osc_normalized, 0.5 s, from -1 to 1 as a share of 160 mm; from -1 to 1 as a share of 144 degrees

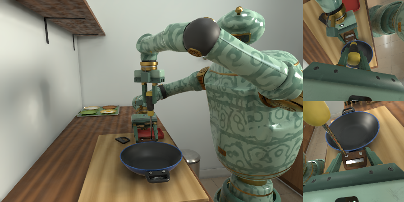R 468 -73 70, 5 82 -57, 100 -7 -1, 71. L 454 -63 235, -2 -2 -100, -80 60 1, 29. Base. Camera 621 698 384, -22 -96 -19, -97 22 -1

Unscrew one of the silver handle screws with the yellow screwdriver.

[0.000, 0.000, 0.000, 0.000, 0.000, 0.000, -0.12, -0.034, 0.000, 0.001, 0.007, 0.004, 0.432, 1.00, 0.000, 0.000, 0.000]
